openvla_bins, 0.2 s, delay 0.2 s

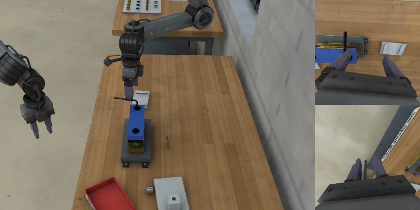R -398 91 1198, -2 79 61, 81 -34 47, 36. L -102 -58 1373, -2 79 61, 14 -61 78, 94. Base. Camera 963, 2 -79 -62

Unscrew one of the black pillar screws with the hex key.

128 128 128 128 128 128 97 153 136 117 128 144 141 255 128 128 128
